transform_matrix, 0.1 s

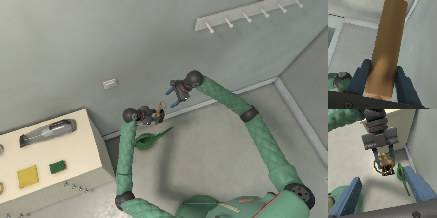R 796 116 468, 3 56 -83, 100 -5 0, 71. L 802 183 272, -4 -81 -58, 100 -5 -1, 40. Camera 295 426 1700, 34 -19 -92, -36 -93 6
right matrix: 0.041 0.999 0.025 0.796 0.828 -0.048 0.558 0.116 0.559 -0.002 -0.829 0.468; gripper: 0.071
left matrix: 0.024 0.999 -0.043 0.802 0.580 -0.049 -0.813 0.183 -0.814 -0.005 -0.580 0.272; gripper: 0.040

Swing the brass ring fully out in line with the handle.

right matrix: 0.043 0.999 0.029 0.796 0.832 -0.052 0.553 0.115 0.553 0.000 -0.833 0.468
left matrix: 0.025 0.999 -0.038 0.800 0.574 -0.045 -0.817 0.182 -0.818 -0.001 -0.575 0.272; gripper: 0.001
